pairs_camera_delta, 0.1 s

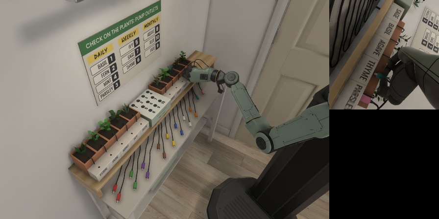R 135 -228 1213, -40 -54 74, -92 24 -32, 0, tips 23 41 129, 25 66 131, 8 55 75, -13 52 67. Base. Camera 884, 0 -70 -72

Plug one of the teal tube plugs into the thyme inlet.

position x=+0 y=+5 z=+4 rotation rx=+0.5 ry=-0.3 rz=+0.4 grip=-1 thumb thumb_x=+2 thumb_y=+9 thumb_z=-4 index index_x=+1 index_y=-9 index_z=-5 middle middle_x=+0 middle_y=+0 middle_z=+0 ring ring_x=+0 ring_y=+0 ring_z=+0 | base forward=+0 left=+0 turn_left=+0.0
